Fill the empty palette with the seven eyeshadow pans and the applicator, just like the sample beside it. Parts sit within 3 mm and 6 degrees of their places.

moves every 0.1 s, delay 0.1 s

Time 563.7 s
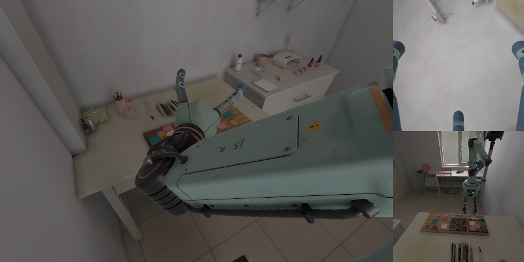C543 R507564345525507597410538521142t500418647i571541647m429541647e556509255

hold
B503499500
B511495500
B522490500
B533485500
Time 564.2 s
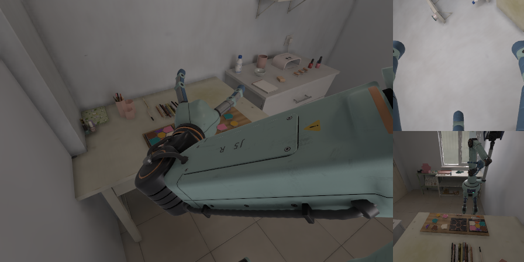C543 R507563345525507597410538521142t500418647i571541647m429541647e556509255

B543480500
B549477499
B555475499
B558474500
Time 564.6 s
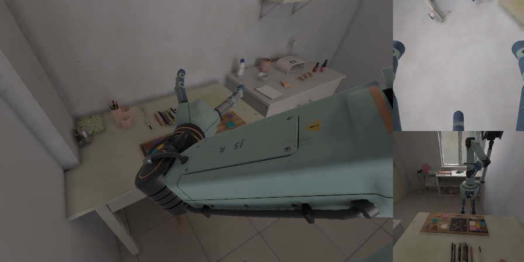C543 R507563345525507597410538521142t500418647i571541647m429541647e556509256

B559473500
B557473500
B554475499
B548478499
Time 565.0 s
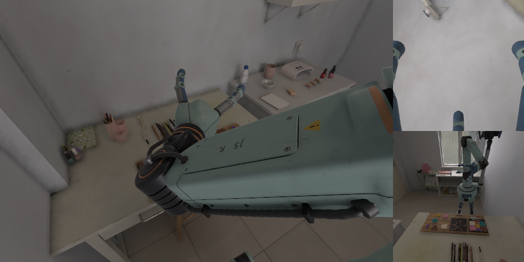C543 R507564345525507597410538521142t500418647i571541647m429541647e556509252

B540482500
B531486500
B521490500
B510495500
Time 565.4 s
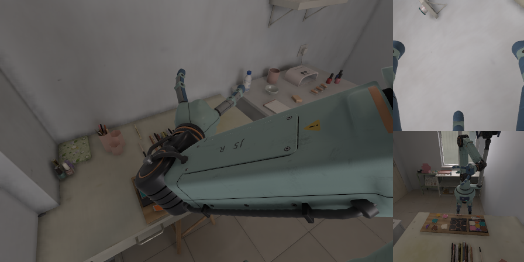C544 R507564345525507597410538520142t500418647i571541647m429541647e556509254

hold
hold
hold
hold
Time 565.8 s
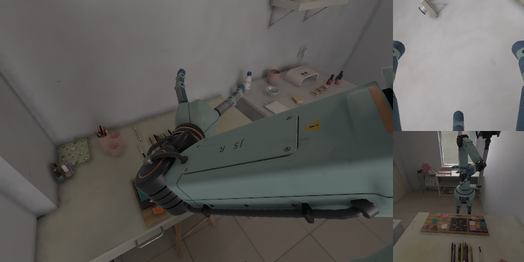C543 R507563345525507597410538521142t500418647i571541647m429541647e556509256

hold
hold
hold
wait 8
R501501501499501500500t500502500i498499500m502499500
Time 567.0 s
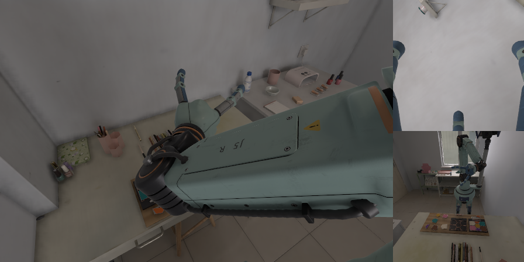C543 R507564345525507597410538521142t500418647i571541647m429541647e556509255

R503503503497503500500t500512500i490494500m510494500
R507507507492507501500i490494500m510494500
R510511510488511503500t500510499i491495499m509495499
R515515515483515505500t500507499i491495499m509495499
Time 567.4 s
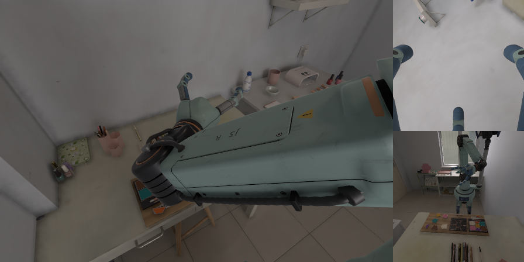C543 R510567348534518592411538525123t500430647i560535647m440535647e554509256

R518519518479518507500t500506500i490495500m510495500
R520522520478520510500t500506500i489494500m511494500
R522525522478522514500t500506500i489494500m511494500
R522526522480522516500t500507500i490494500m510494500
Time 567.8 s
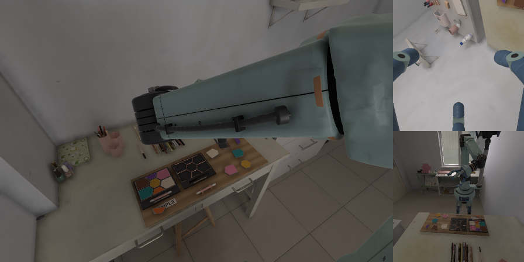C543 R518576354552546572415537537102t500437646i550529647m451529647e547509258

R522526521482522519500t500508500i490494499m510494499
R522527520485522521500t500508500i490494495m510494495
R522528519488522523500t500509500i491495493m509494493
R521528518492522524500t500509500
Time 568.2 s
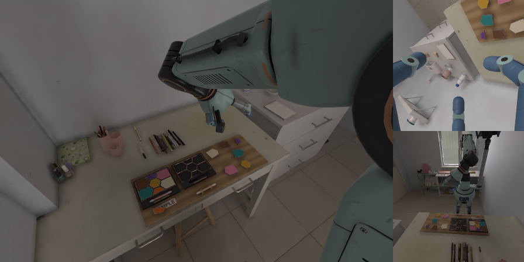C543 R529590364550580535423522560073t500448646i535520642m465520642e537512270

R520528516495522524500t500512496m502499497
R520529515498523524500t500508496i499499500m501500500
R518529515502522524500t500508500i491494497m509495497
R518530513505523524500t500501499i500499500m500501500
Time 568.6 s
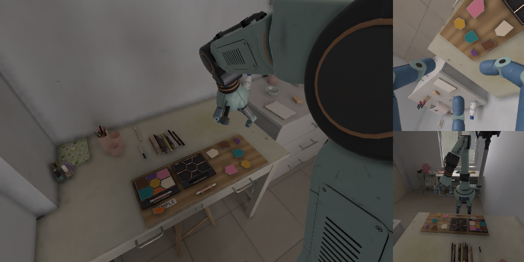C543 R536601369530593519440503580061t500459643i533519640m467519640e537514277

R517530511507524523500t500504499i496498499m504498499
R514528510509523520500t500510496i491495497m509495497
R513527509511521517500t500500498i503502501m497501501
R510522506510518513500t500498497
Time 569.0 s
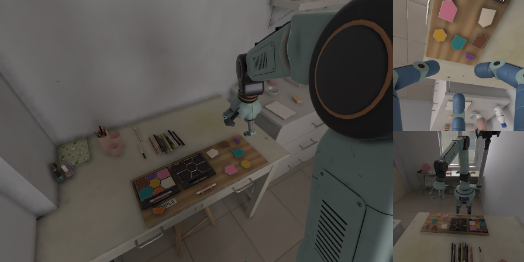C543 R542614374506597524475479594045t500467642i525514637m475515637e540515281

R507517504508514510500
R504511503506509506500
R502506501504505503500
hold
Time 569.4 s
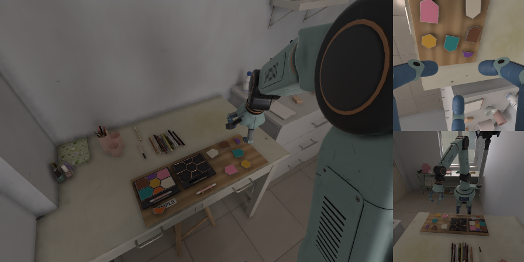C543 R544621377499594534497466594058t500463639i532519640m468518640e541515282

R500500500
hold
hold
R501501503499498499500t500502499i496498493m504498493
R502503507498496499500t500512493i490495493m510495493
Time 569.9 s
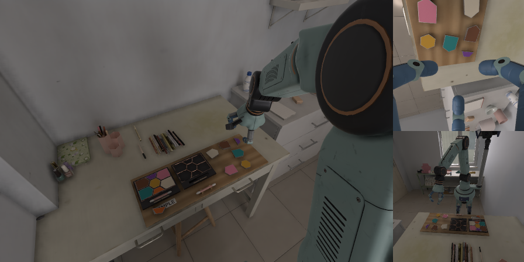C543 R545621377499594534496466594057t500463639i531518638m469518638e541515283

R504507516497493498500t500509496i498499500m502499500
R506511525495488496500t500509494i491495498m509495498
R509519536492483495500t500502498i499499498m501499498
R511527542491479494500t500501499i500500497m500500497
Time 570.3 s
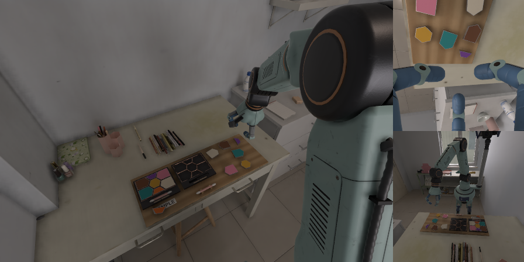C543 R547626387499597526478474594037t500474632i523514634m477513634e543522296

R511537544490475494500t500496500i499499498m500500498
R509543540490474495500t500497500
R508548533490474496500t500502499i499499499m501499499
R507547526490477497500t500503500i499500500m501499500
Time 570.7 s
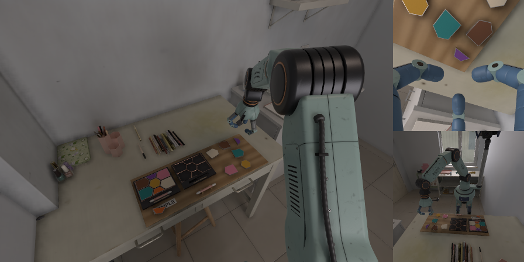C543 R551644404499600509442492581039t500472632i523513632m476514632e546543320

R504540518492481498500
R502531511495486499500
R501520505498492499500
R501511503
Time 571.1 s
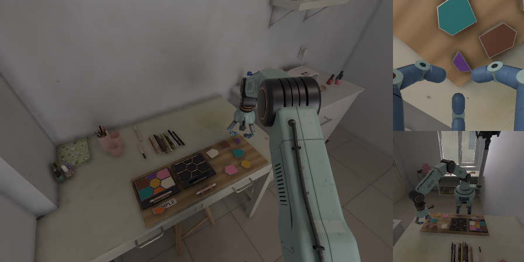C543 R553658409500600500426500567036t500474632i523513633m477513632e547558331

hold
hold
hold
hold
R500507501
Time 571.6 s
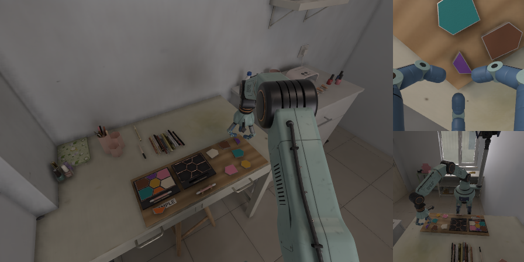C543 R553659409500600500426500567036t500474632i522513633m477513632e547559331

R500514502
R499518503
R499518502
R500515501
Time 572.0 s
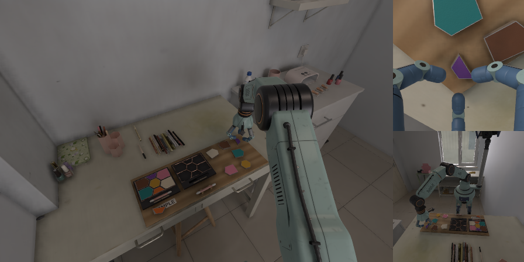C543 R553665410500600500426500567036t500474632i522513633m477513632e547562333

R500512500
R500510500
R500508500t500504500i496497500m504498500
R500505500
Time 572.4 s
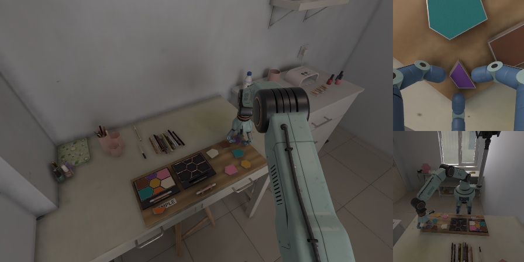C543 R553670410500600500426500567036t500474632i522513633m477513632e547565334

R500503500i496497500m504498500
Rt500503500i496497500m504498500
Rt500503500i496498500m504498500
Rt500503500i496498500m504498500
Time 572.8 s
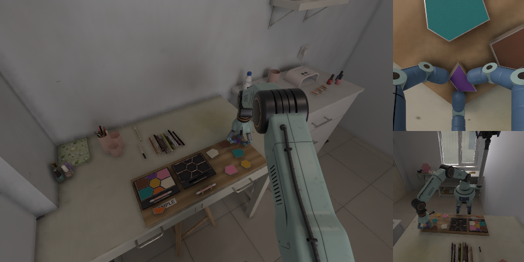C543 R553671410500600500426500567025t500479633i517510633m482510633e547566335

Rt500504500i500501500m499500500
R500499500t500500499i497499498m502499498
R500496500t500502498i494497497m505497497
R499491500i495496497m506497497
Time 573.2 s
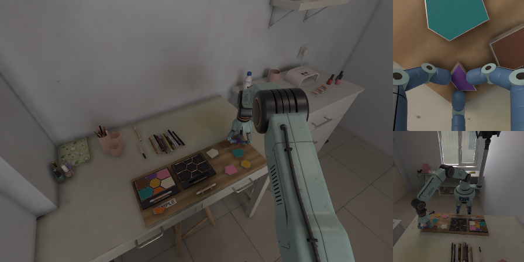C543 R553671410500600500426500567022t500481632i516509632m483510632e547566335

R496486498500503501500i495497498
R491483495500506501500t500503498
R480481489500513500500
R469482484499520500500i495498497
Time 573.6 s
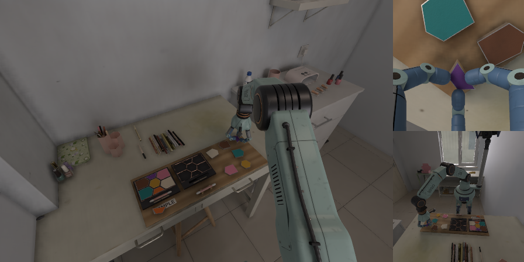C543 R548664408500600501433499575022t500480632i516509633m483509632e544559331

R459483479499526500500
R453486476500529500500
R450491473500532500500
R451497474499532501500
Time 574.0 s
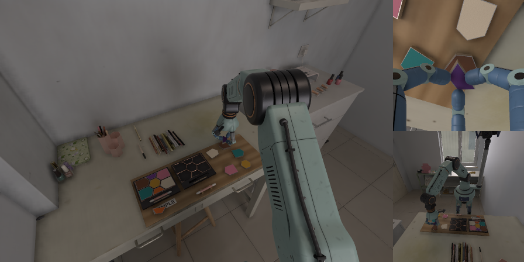C543 R529658398500600501470499595022t500480632i516509633m483509632e535549324

R451501474499532501500
R450504474499532501500
R450506474500532501500
R451508474500532500500
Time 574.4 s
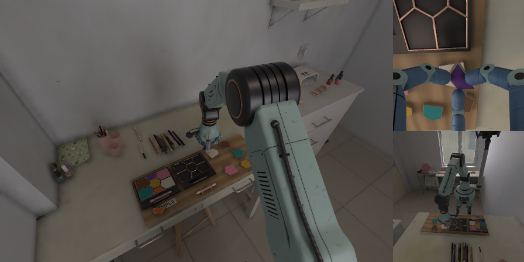C543 R507659386500600500518500598022t500480632i516509633m483509632e525545319

R458507477500528500500
R464507481499524501500
R476506487500516501500
R486506493500509501500
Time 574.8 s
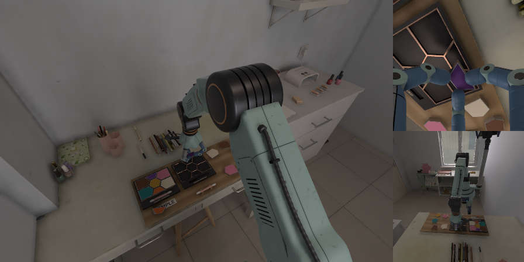C543 R493662378500600500549500587022t500480632i516509633m483509632e519545316

R494503497500504501500
hold
hold
Rt500503499i495497497m504497498
R501501500
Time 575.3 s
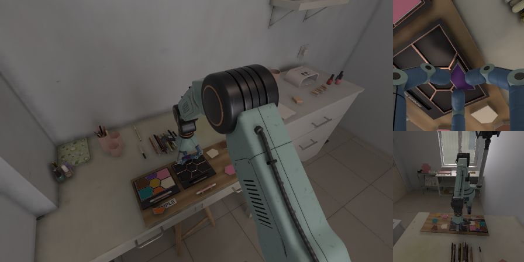C543 R490663377499600500553500585022t500480632i516509633m483509632e518545316

R502506501
R503511501500499499500
R502511501
R500509500
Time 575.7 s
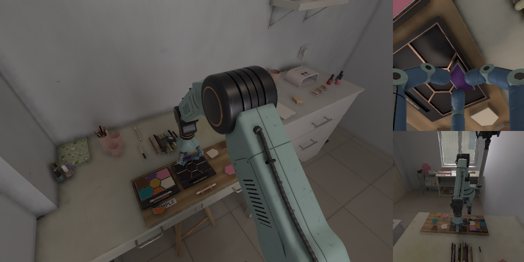C543 R491665377500600500553500585022t500480633i516509633m483509633e517546317

R500506499
R500504500
R500503500
R500503500t500502499i497498497m503498498
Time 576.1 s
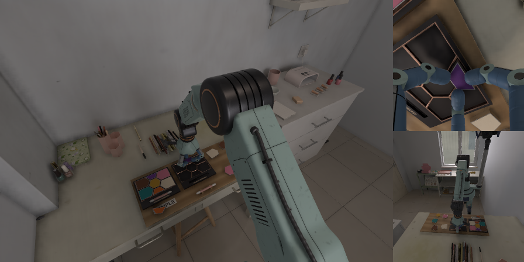C543 R491668377500600500553500585022t500480633i516509633m483509633e517548318

Rt500501499i499499499m501499499
Rt500499500i501501500m499501500
Rt500497500i503502500m497502500
Rt500496500i504502500m496502500
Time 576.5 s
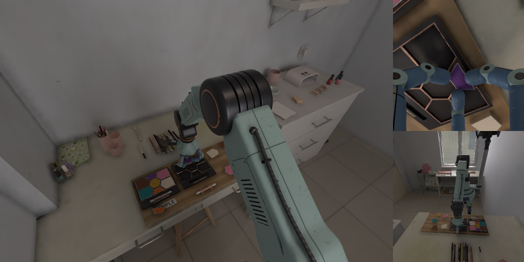C543 R491669377500600500553500585023t500480633i516509633m483509632e517548318

Rt500497500i504502500m497502500
Rt500499500i503502500
hold
hold
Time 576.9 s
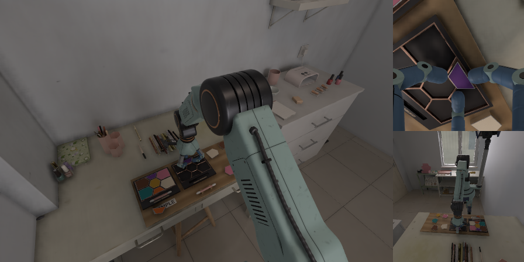C543 R491669377500600500553500585031t500476633i520512633m479511633e517548318

hold
R500495500
R500490499500499500500t500499500
R498485496500496500500
R495483490500491500500
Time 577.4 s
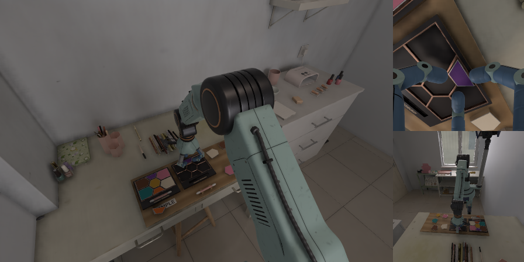C543 R491666377500600500551500586032t500476633i521512633m479512633e517546316

R490482478499481500500
R485482466499470500500
R480485455500461500500
R476489448500456500500
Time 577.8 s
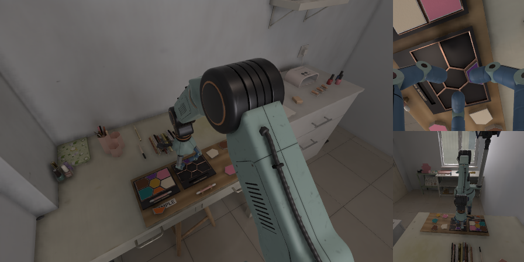C543 R486659366500600500519500598032t500476633i521512633m479512633e516537307

R475496446500454500500
R475502446499452500500
R476506446499452499500
R477508448500454500500
